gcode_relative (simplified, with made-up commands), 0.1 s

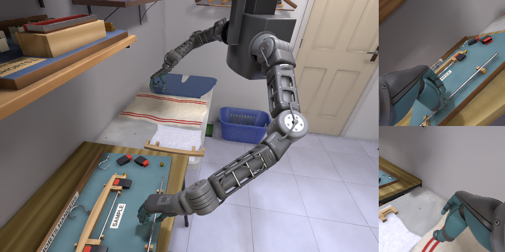R 455 -208 952, 4 34 -94, 99 -12 0, 29, tips 15 17 125, 15 77 125, 6 44 74, -10 40 66. L 563 570 862, 26 -7 -96, -86 44 -26, 18, tips 15 -30 124, 21 -63 125, 4 -63 125, -12 -64 122. Base. Camera 568 982 1500, -22 -80 -56, -97 24 4

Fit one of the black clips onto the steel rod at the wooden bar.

T1 G91 G1 X0.0 Y0.0 Z0.0 A0.0 B0.0 C0.0 S29.1
T2 G91 G1 X-0.4 Y-0.5 Z-3.8 A0.0 B0.0 C0.0 S18.1
